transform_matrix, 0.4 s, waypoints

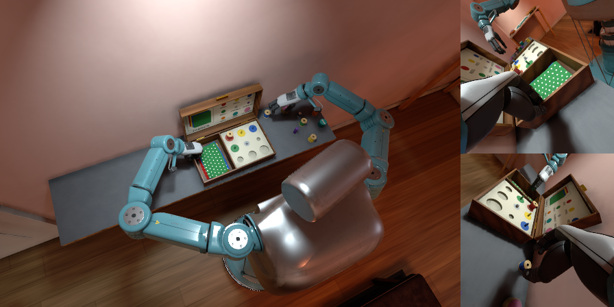R 530 -203 126, 13 -4 -99, 30 95 0, 46, tips 15 16 124, 21 77 126, 4 77 126. L 477 234 66, 0 0 -100, -2 100 0, 0, tips 15 -37 124, 19 -52 125, 5 -53 125. Base. Camera 69 347 1136, 32 -23 -92, -40 -91 9
right matrix: -0.946 0.297 0.126 0.530 0.294 0.955 -0.042 -0.203 -0.133 -0.002 -0.991 0.126; gripper: 0.046; thumb: 0.015 0.016 0.124; index: 0.021 0.077 0.126; middle: 0.004 0.077 0.126
left matrix: -1.000 -0.020 0.005 0.477 -0.020 1.000 -0.001 0.234 -0.005 -0.001 -1.000 0.066; gripper: 0.000; thumb: 0.015 -0.037 0.124; index: 0.019 -0.052 0.125; middle: 0.005 -0.053 0.125
base: 0.000 0.000 0.000

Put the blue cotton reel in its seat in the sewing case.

right matrix: -0.949 0.285 0.136 0.574 0.282 0.958 -0.042 -0.186 -0.142 -0.002 -0.990 0.068; thumb: 0.016 0.016 0.124
left matrix: -1.000 -0.020 0.005 0.477 -0.020 1.000 0.000 0.234 -0.005 -0.001 -1.000 0.066; thumb: 0.018 -0.061 0.114; index: 0.020 -0.033 0.116; middle: 0.004 -0.045 0.121
